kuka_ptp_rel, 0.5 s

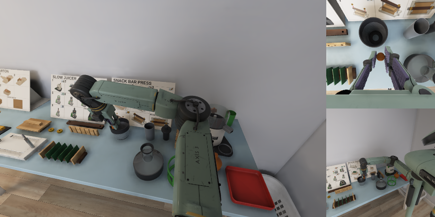R joints -12 101 -82 95 -99 98 93, 567 475 171, 34 8 -94, 22 -98 -1, 21. Torso joints 619. Base. Camera 235 39 605, 73 36 -58, 45 -90 0

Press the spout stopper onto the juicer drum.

PTP_REL {A1 15.94, A2 3.17, A3 0.77, A4 9.00, A5 4.51, A6 -0.61, A7 4.74}
GRIP(0.4)
SET_torso({t1 -1.3})
